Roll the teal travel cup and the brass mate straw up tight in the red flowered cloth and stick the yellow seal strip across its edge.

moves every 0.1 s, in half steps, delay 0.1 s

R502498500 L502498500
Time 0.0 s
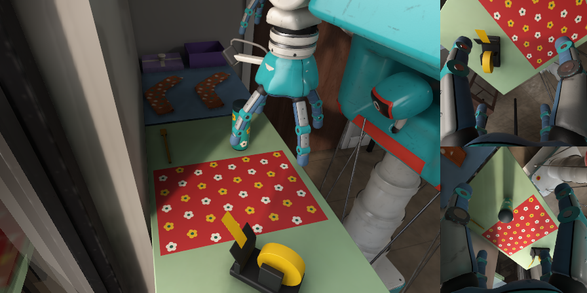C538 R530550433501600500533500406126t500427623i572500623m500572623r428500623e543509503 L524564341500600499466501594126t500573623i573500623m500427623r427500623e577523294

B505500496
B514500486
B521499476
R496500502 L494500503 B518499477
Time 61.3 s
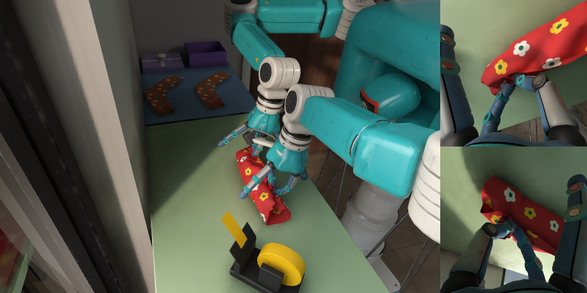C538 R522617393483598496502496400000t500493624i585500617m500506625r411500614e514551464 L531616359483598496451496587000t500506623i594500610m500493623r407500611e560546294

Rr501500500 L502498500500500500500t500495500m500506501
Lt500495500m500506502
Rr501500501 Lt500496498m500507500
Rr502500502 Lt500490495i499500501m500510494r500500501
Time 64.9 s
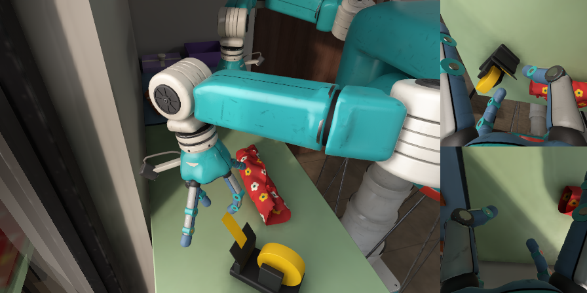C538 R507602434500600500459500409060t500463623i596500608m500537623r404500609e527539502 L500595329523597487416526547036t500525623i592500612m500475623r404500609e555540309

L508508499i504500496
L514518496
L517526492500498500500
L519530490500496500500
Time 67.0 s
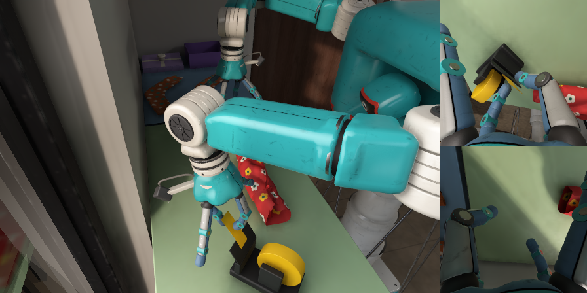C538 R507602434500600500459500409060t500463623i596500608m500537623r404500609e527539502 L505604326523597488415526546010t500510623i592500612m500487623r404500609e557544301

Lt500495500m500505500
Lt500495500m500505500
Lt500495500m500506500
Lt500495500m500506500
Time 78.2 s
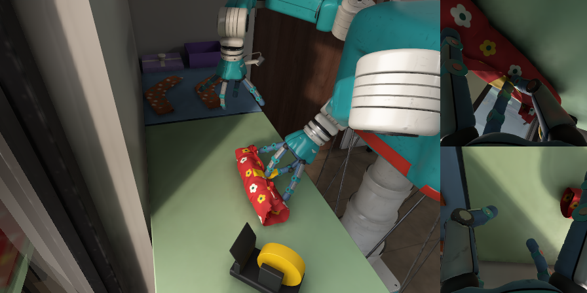C538 R507601434500600500459500409060t500463623i596500608m500537623r404500609e527539502 L532619374435574483572567518000t500504623i586500617m500492626r419500619e553539325

L496492500t500519500i508500494m500483497r489500492
L496492500502500498500t500513499i505500496m500489500r492500494
L496494500502500496500t500508499r495500496
L496494500501500494500t500504499m500499501
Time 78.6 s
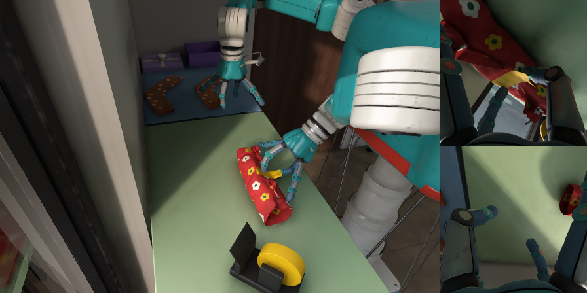C538 R507601434500600500459500409060t500463623i596500608m500537623r404500609e527539502 L531618374436575484573566519033t500525622i596500609m500479622r404500609e553538324

L494494501503500490500
L492494499504500483500t500499500
L492496499506500479500t500498500
L494498501507500475500t500497501
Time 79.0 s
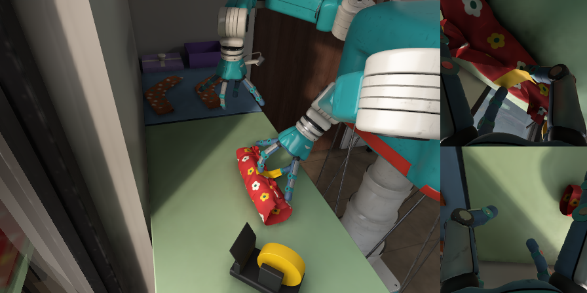C538 R507601434500600500459500409060t500463623i596500608m500537623r404500609e527539502 L529618374444581485579558520035t500526622i596500608m500479623r405500609e554537321

L496500500507500473500t500497501
L496500498507500471500t500501500m500502499
L496500498507500475500t500495498i498500501m500511496r501500500
L498502500508502479500t500490496i496500504m500518492r503500503
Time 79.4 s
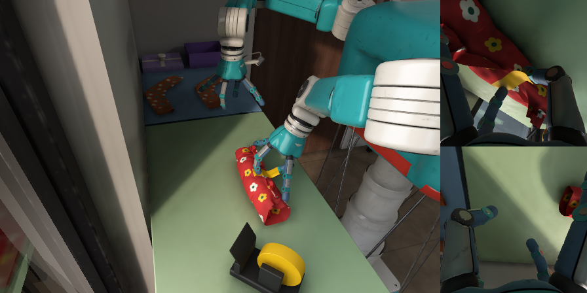C538 R507601434500600500459500409060t500463623i596500608m500537623r404500609e527539502 L528618374461592490589540523032t500524623i596500608m500479623r405500610e554538315

L500504500505502487500t500488495i495500504m500520491r506500505
L500504500501500494500i495500504m500513494r506500504
L500502500t500496499i495500504m500506499r506500504
Lt500509506i504500496m500482508r495500496
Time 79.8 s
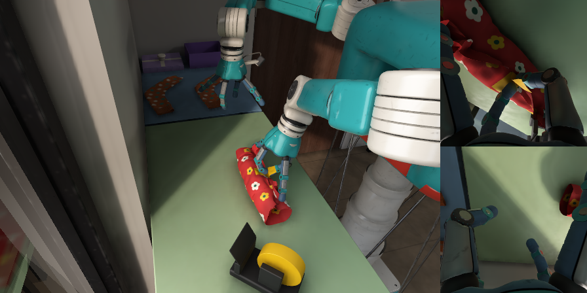C538 R507602434500600500459500409060t500463623i596500608m500537623r404500609e527539502 L528619374469595492592532524001t500512618i590500613m500498614r413500616e554539313

Lt500512507i506500495r491500493
Lt500512506
Lt500508503m500486505
Lm500488504
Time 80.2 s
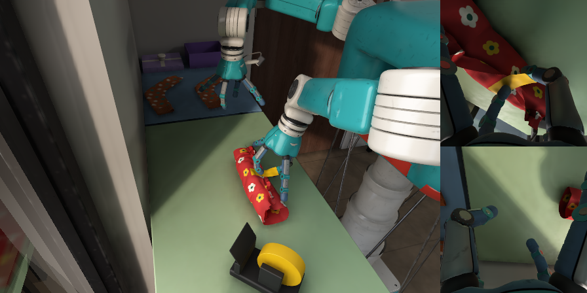C538 R507601434500600500459500409060t500463623i596500608m500537623r404500609e527539502 L528618374468595492592533524027t500525625i596500609m500484620r404500609e555539313

Lt500502500m500489505
Lt500498498m500488504
L504506500498500502500t500505498m500480503
L506512501498500504500t500510498m500475501
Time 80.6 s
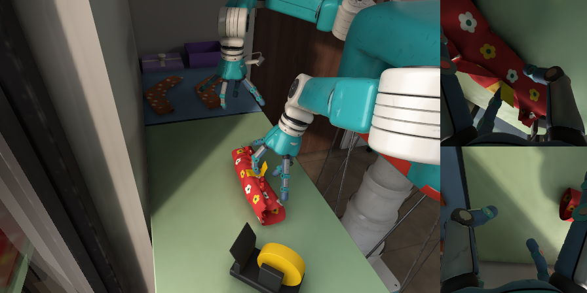C538 R507601434500600500459500409060t500463623i596500608m500537623r404500609e527539502 L528618374467594492591534524040t500526624i596500608m500473623r404500609e554538313

L508514501498500504500t500510499m500477500
L508512501499500506500m500485499
L508506501499500506500m500494499
L508504503499500506500m500501499
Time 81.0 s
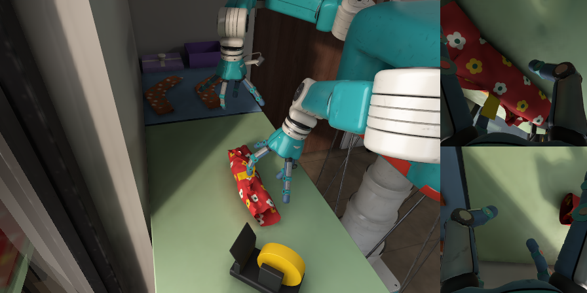C538 R507602434500600500459500409060t500463623i596500608m500537623r404500609e527539502 L530621375463592491589538523072t500536623i596500608m500450623r404500609e554539315

L508502501497500506500m500505500
L508502501497500506500m500508500
L506504501499500506500m500510500
L506504501499500506500m500512500
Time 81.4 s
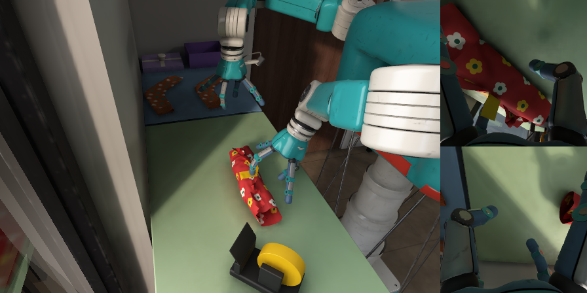C538 R507601434500600500459500409060t500463623i596500608m500537623r404500609e527539502 L531621375459590489588543522070t500536623i596500608m500452623r404500609e554539316

L506504501498500504500m500513500
Lm500513500
Lm500513500
Lm500512500
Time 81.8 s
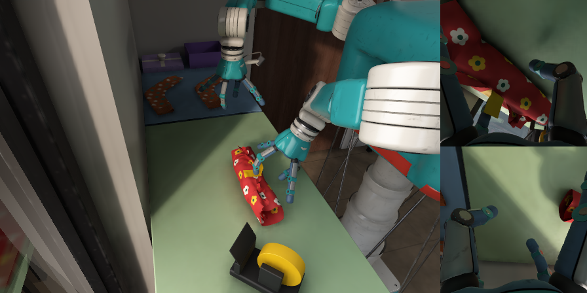C538 R507601434500600500459500409060t500463623i596500608m500537623r404500609e527539502 L531621375455589488586547522062t500536623i596500608m500460622r404500609e554539318

Lm500511500
Lm500510500
hold
L500508498
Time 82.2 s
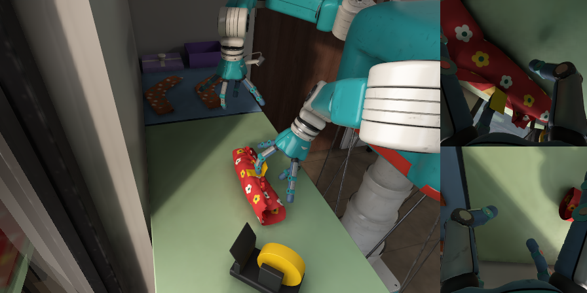C538 R507601434500600500459500409060t500463623i596500608m500537623r404500609e527539502 L531621375455588488586547522056t500536623i596500608m500467622r404500609e554539318

Lm500506501
Lm500504502
Lm500502502
Lm500500502
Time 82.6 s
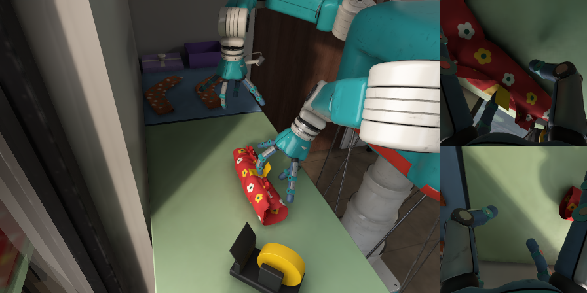C538 R507601434500600500459500409060t500463623i596500608m500537623r404500609e527539502 L531620375455588488586547522052t500536623i596500608m500470622r404500609e554539318

Lm500498502
Lm500497502
Lm500496503
hold
Lm500498502
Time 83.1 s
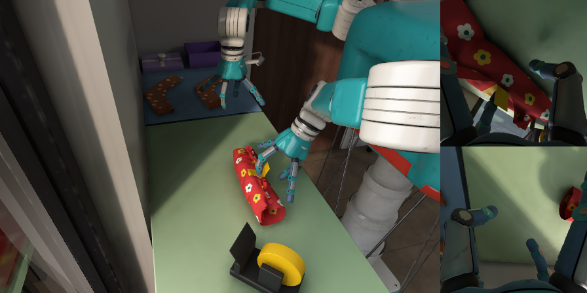C538 R507601434500600500459500409060t500463623i596500608m500537623r404500609e527539502 L531621375455588488586547522056t500536623i596500608m500467623r404500609e554539318

Lm500499501
hold
hold
Lm500502500
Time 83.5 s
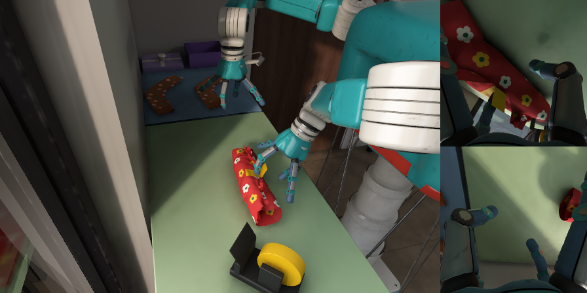C538 R507601434500600500459500409060t500463623i596500608m500537623r404500609e527539502 L531621375455588488586547522061t500536623i596500608m500462624r404500609e554539318

Lm500503500
Lm500504500
hold
Lm500504500
hold
Lm500504500
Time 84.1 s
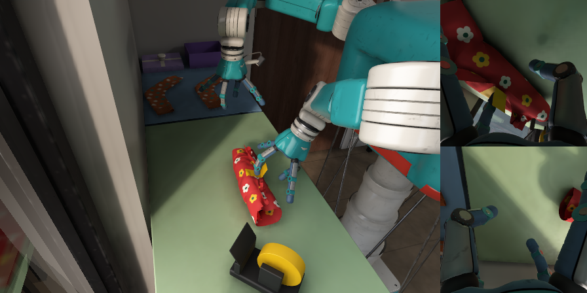C538 R507601434500600500459500409060t500463623i596500608m500537623r404500609e527539502 L531621375455589488586546522060t500536623i596500608m500463623r404500609e554539318

Lm500504500
L500498498502500496500t500494500m500508500
L500482500503498492500t500488500m500512500
L498460500504498485500t500488500m500512500
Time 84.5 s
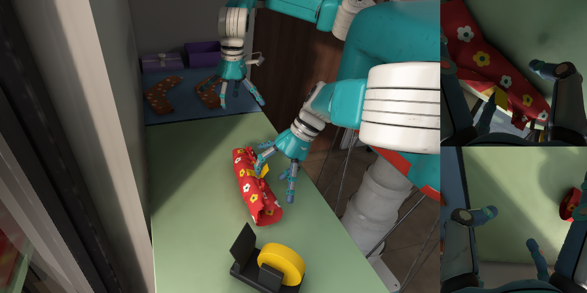C538 R507601434500600500459500409060t500463623i596500608m500537623r404500609e527539502 L531621375456589489586545522053t500533623i596500608m500467623r404500609e554539317

L496436502506498479500t500489500m500511500
L488428499505498477500t500497499i499500501m500506498
L465440494505498477500t500499500i501500500m500502500
L448464488506498481500t500498499i499500500m500503499
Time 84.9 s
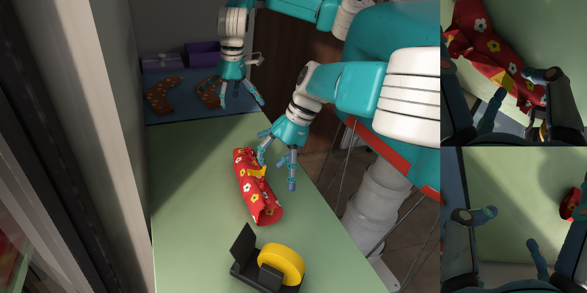C538 R507601434500600500459500409060t500463623i596500608m500537623r404500609e527539502 L529608375470595492592531525030t500522623i596500609m500478623r404500609e556532312

L446494484504500485500t500493498i498500502m500508497r501500501
L460518486503500490500t500499500i499500500m500500501r500500499
L485532496t500498499i501500499m500505498r501500500
L504538504t500502502i502500498m500497502r499500499
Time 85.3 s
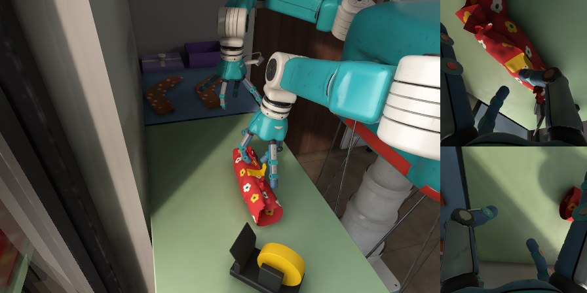C538 R507601434500600500459500409060t500463623i596500608m500537623r404500609e527539502 L520608373480598494594521527022t500518622i594500611m500483621r404500609e556535310

L513536507t500499500m500502499r498500499
L515530504t500495498i501500499m500508497r499500499
L510526501t500500501i502500498m500499501r498500498
L506520501m500497502
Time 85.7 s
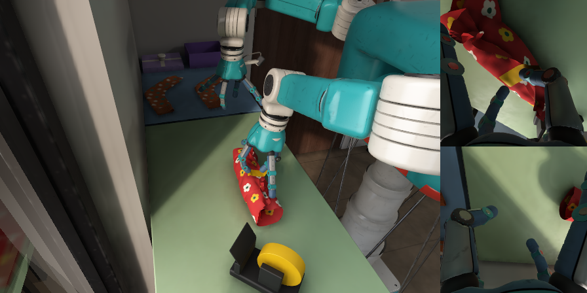C538 R507601434500600500459500409060t500463623i596500608m500537623r404500609e527539502 L521616373480598494594521527021t500518622i593500611m500483621r405500610e555540311

L502510502t500503502i502500498m500494503
Lm500494503r499500499
Lm500495503
Li504500496m500496503
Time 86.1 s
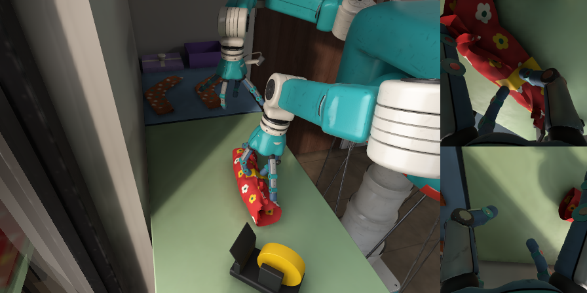C538 R507601434500600500459500409060t500463623i596500608m500537623r404500609e527539502 L522618373479598494594522527025t500519623i592500613m500481622r404500609e554541312

hold
Lm500499502
Lm500501501
Lm500503501
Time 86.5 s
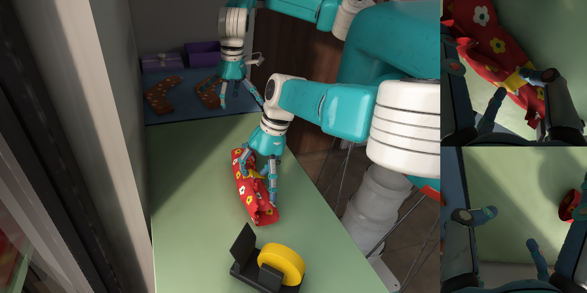C538 R507601434500600500459500409060t500463623i596500608m500537623r404500609e527539502 L522618373479598494594522527030t500519623i592500612m500476624r404500608e554541312

Lm500504500
Lm500506500
Lm500507499
Lm500508498
Lm500508498
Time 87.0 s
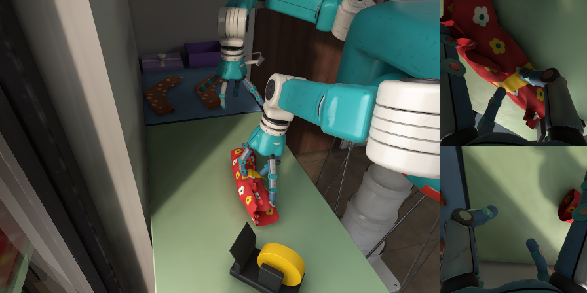C538 R507601434500600500459500409060t500463623i596500608m500537623r404500609e527539502 L522618373478597494594522527030t500519623i592500612m500476625r404500608e554541312

Lm500508498
Lm500507498
Lm500507498
hold
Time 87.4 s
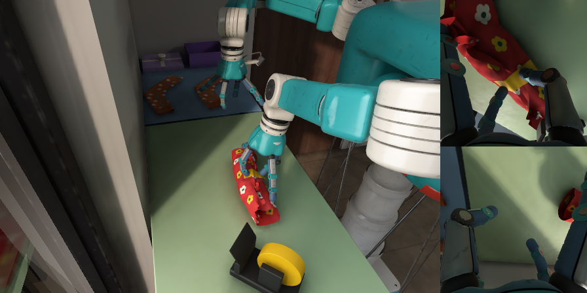C538 R507601434500600500459500409060t500463623i596500608m500537623r404500609e527539502 L522618373478597494594522527027t500519623i592500612m500480623r404500608e554541312

hold
hold
hold
Lm500503500
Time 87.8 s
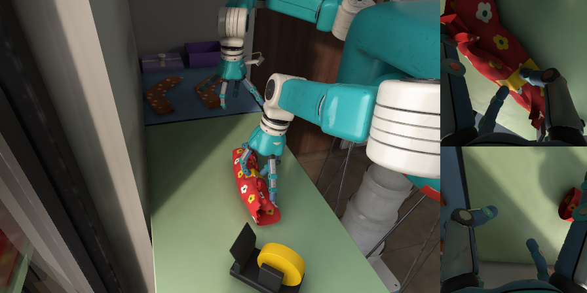C538 R507601434500600500459500409060t500463623i596500608m500537623r404500609e527539502 L522618373479598494594522527024t500520623i592500612m500482622r404500608e554541312

hold
Lm500502501
hold
Lm500501501
Lm500501501
hold
Lm500501501
Lm500501501
Lm500501501
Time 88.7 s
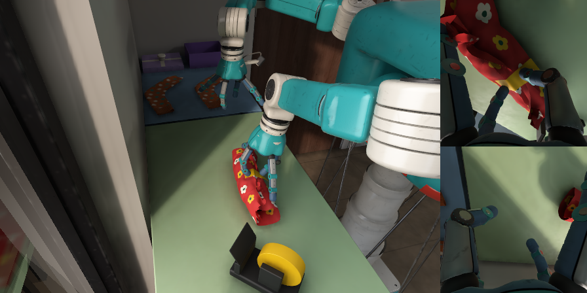C538 R507601434500600500459500409060t500463623i596500608m500537623r404500609e527539502 L522618373479598494594522527025t500519623i592500612m500481623r404500608e554541312

Lm500501501
Lt500501500m500500501
L504502500t500510500m500491501
L502494498t500517500m500481500
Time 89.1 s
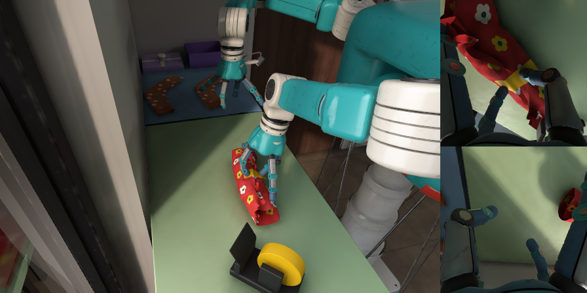C538 R507601434500600500459500409060t500463623i596500608m500537623r404500609e527539502 L522618373479598494594522527030t500521623i592500612m500478624r404500608e554541312

L497494494500506500500m500479499
L493496491499514506500m500486499
L495502491499512506500m500496499
L498504496m500502500
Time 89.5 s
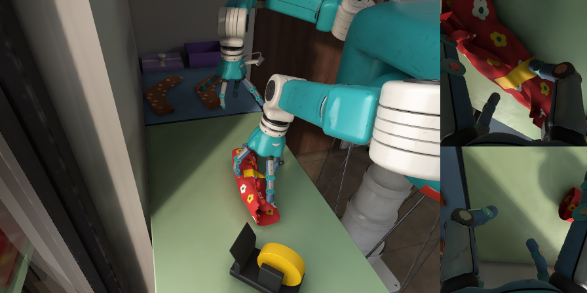C538 R507601434500600500459500409060t500463623i596500608m500537623r404500609e527539502 L521617372477597495595524521062t500536623i592500612m500461624r404500608e555541310

L500504500500502500500m500503500
L500504500
L500504500
L500506500
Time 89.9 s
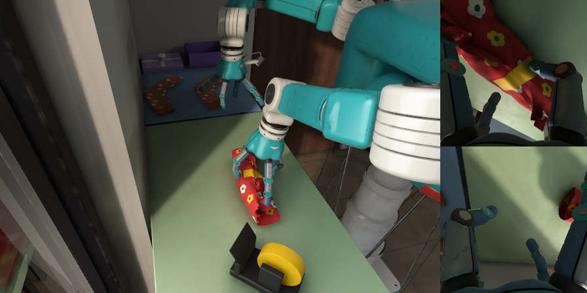C538 R507601434500600500459500409060t500463623i596500608m500537623r404500609e527539502 L520619372476597495595524519060t500536623i592500612m500463623r404500608e555542310

L500508500
L498510500
L498506500
L500504500
